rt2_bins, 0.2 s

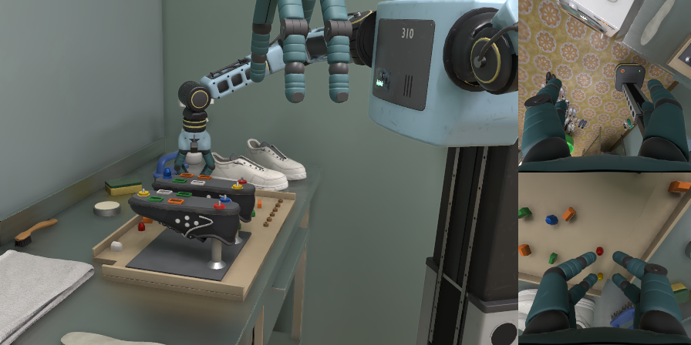R 420 -482 999, -1 -10 -99, 99 -12 0, 21, tips 18 -19 131, 19 19 131, -19 19 131, -19 -19 131. L 430 388 1362, 0 0 -100, 0 -100 0, 112, tips 19 66 131, 19 -66 131, -19 -66 131, -19 66 131. Base. Camera 574 853 1413, -23 -93 -28, -97 23 3

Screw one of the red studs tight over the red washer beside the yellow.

0 125 117 109 129 128 160 207 128 128 128 128 128 128 128 128 128 128 128 128 128 128 128 128 128 128 0 128 128 128 128 128 128 128 128 128 128 128 128 128 128 128
